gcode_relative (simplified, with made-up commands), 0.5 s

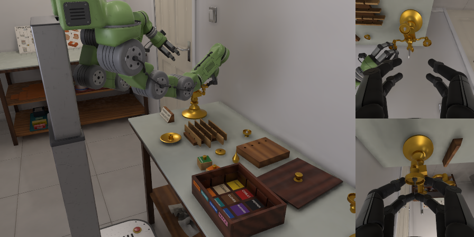R 601 242 994, 4 67 -74, -100 6 0, 35, tips 18 -25 146, 18 26 146, -18 7 141, -18 -7 141. L 473 345 1134, 67 0 -74, 0 100 0, 54, tips 18 35 147, 18 -35 147, -18 -35 147, -18 34 147. Base. Camera -123 -1127 1495, 35 84 -42, 92 -40 -2

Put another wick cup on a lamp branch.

T1 G91 G1 X0.4 Y0.3 Z-11.3 A0.0 B0.0 C0.0 S19.9
T2 G91 G1 X0.0 Y0.0 Z0.0 A0.0 B0.0 C0.0 S54.3
